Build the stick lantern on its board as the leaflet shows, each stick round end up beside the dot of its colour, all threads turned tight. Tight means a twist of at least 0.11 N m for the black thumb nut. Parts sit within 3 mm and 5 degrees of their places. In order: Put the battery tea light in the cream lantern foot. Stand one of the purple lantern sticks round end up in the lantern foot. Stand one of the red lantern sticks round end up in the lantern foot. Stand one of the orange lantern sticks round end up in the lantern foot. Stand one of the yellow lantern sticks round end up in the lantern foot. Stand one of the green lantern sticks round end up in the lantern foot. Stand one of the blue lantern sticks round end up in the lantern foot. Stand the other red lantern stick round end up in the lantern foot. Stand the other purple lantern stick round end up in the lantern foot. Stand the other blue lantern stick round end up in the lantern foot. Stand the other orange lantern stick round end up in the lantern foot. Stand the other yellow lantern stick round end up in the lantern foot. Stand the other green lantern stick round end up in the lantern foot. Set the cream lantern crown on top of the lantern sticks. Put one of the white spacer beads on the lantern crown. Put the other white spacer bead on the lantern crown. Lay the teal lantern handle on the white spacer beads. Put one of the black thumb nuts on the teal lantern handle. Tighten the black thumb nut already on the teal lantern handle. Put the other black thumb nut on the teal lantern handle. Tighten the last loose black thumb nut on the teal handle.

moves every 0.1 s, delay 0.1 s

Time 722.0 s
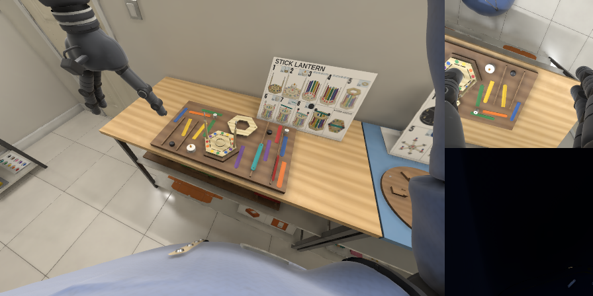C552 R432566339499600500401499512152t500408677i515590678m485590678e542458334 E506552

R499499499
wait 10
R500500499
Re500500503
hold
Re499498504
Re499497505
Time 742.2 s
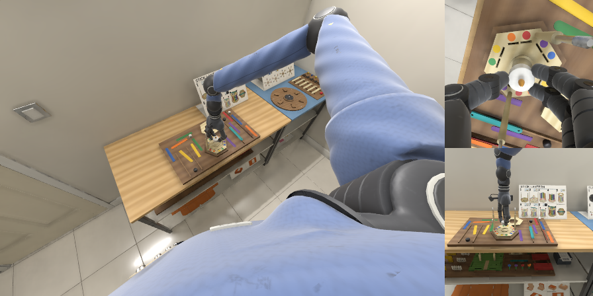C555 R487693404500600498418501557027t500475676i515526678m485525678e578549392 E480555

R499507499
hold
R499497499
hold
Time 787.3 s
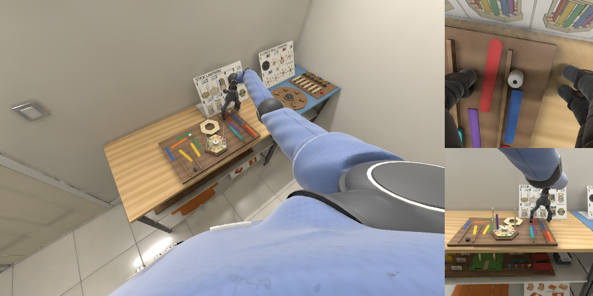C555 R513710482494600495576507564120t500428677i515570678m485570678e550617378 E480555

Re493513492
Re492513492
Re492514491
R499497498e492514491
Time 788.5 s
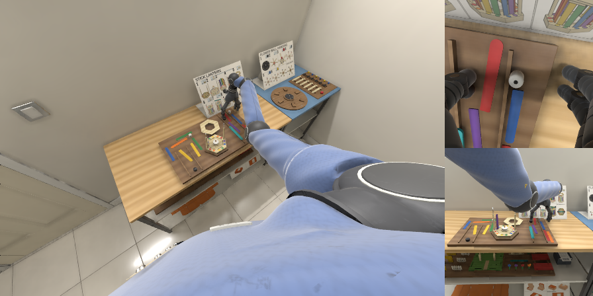C555 R514710482494600495576508564120t500428677i515570678m485570678e538637364 E480555

Re498507494
Re499505495
Re499505496
R499497498t500505500i500496500m500497500
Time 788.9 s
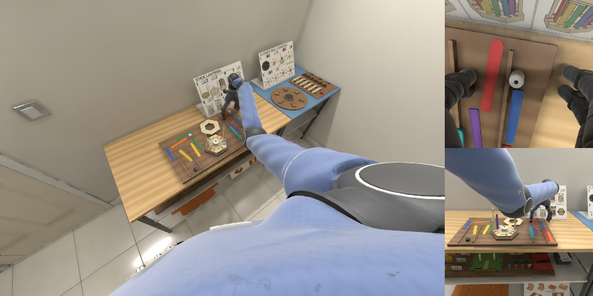C555 R514710482494600495576508564120t500428677i515570678m485570678e535641360 E480555

R499495499t500513500i500488500m500489500e500501500
R499492499t500512500e500499501
R497490497t500509500i500488500m500489500e499498502
R496486495501501499500t500504500i500488500m500489500e498499500
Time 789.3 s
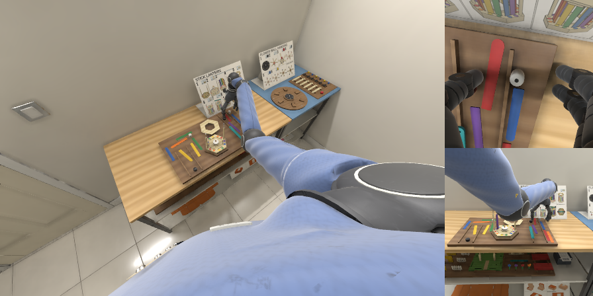C555 R514708482494600495576507564099t500439677i515560678m485560678e534643358 E480555

R491484489501502499500t500503500i500488500m500489500
R485484484502503498500t500505500i500489500m500489500
R479486480502504497500t500508500i500495500m500495500
R478488478501505497500t500509500i500496500m500495500
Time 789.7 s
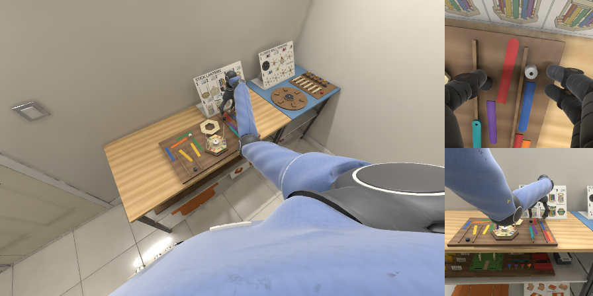C555 R509702477496600498579504561081t500444677i515547678m485548678e530648353 E480555

R480493478501505498500t500509500
R483498481501504498500t500502500i500496500m500496500
R488503486t500502500i500499500m500498500
R492507491500501500500t500503500i500497500m500497500
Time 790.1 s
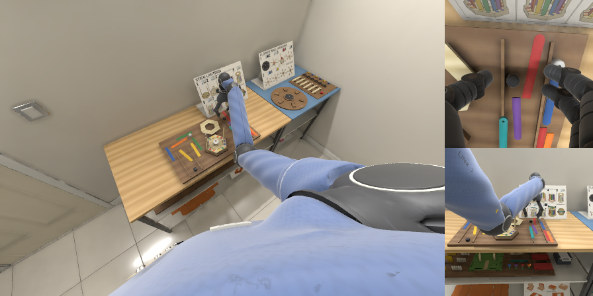C555 R501700469500600501583500556070t500452677i515544678m485544678e525654345 E480555

R496508496500501500500t500508499i500495499m500494499
R498507498t500502500i500501500m500500499
Rm500502500
hold
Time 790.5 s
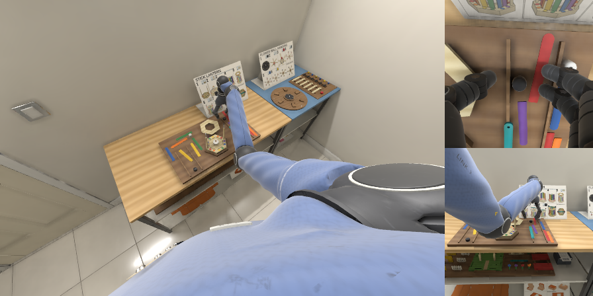C555 R500705467500600500583500555063t500456676i515542678m485541678e525656343 E480555

R500498499
hold
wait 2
R499498500
R499498501
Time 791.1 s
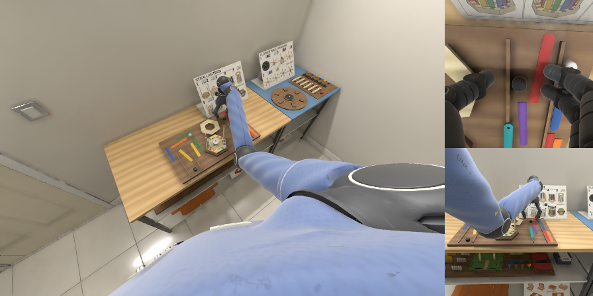C555 R500705468500600500583500555067t500455677i515544678m485544678e526656343 E480555

hold
hold
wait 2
R501500498
R501502498
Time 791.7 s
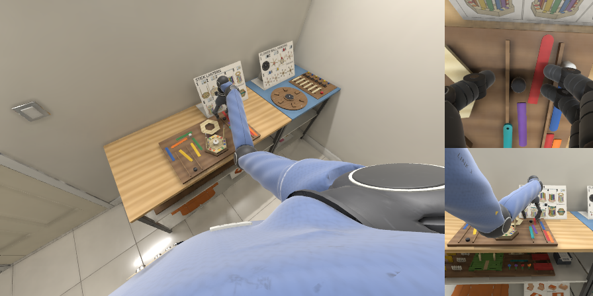C555 R500705468500600500583500555067t500455677i515544678m485544678e526656343 E480555

R501503499
R500503499
R500504499
R499504498
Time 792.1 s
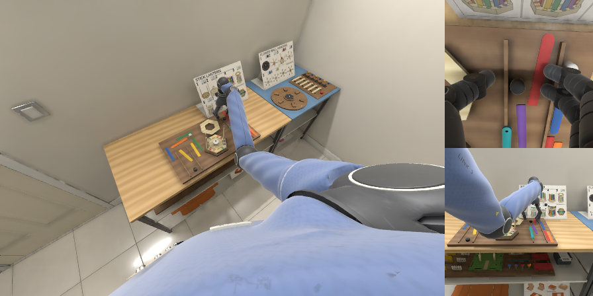C555 R500707468500600500583500555067t500455677i515544678m485544678e526656343 E480555

R500504498
R500504499
R500504499
R499498498
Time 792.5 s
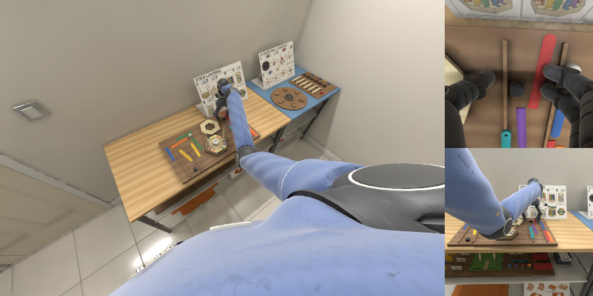C555 R500709468500600501583500555066t500455677i515543678m485544678e527657343 E480555

hold
hold
R500498499
hold
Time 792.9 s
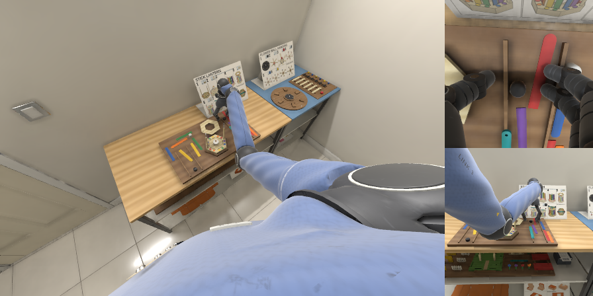C555 R500709468500600500583500555067t500455677i515544678m485544678e527657343 E480555

hold
hold
R499499499t500504500i500496500m500496500
R499499498500498500500t500505500i500495500m500495500
R498499497500496500500t500505500m500495500
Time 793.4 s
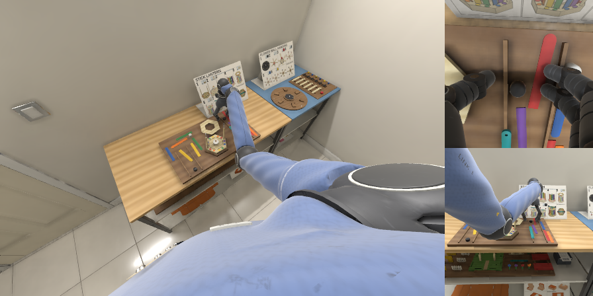C555 R500709468500600500583500555066t500455677i515544678m485543678e527657343 E480555

R498499496500495500500t500501500i500499500m500499500
R498499496500495500500t500504499i500497499m500497499
R498499496500496500500t500508498i500494499m500493499
R498499497500496500500t500512497i500490498m500490498
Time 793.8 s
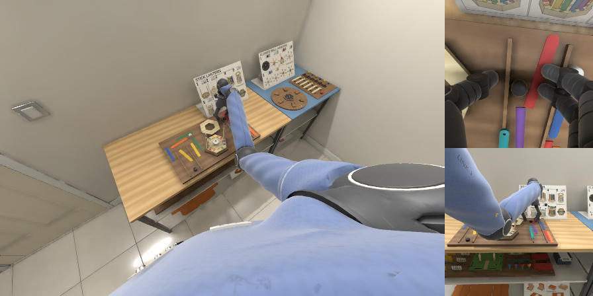C555 R500709467500600501579500561058t500459677i515541678m485540678e527657342 E480555

Rt500511498i500491499m500491499
R499497498t500495502i500502501m500503501
R499493498m500506501
R500489499t500491502
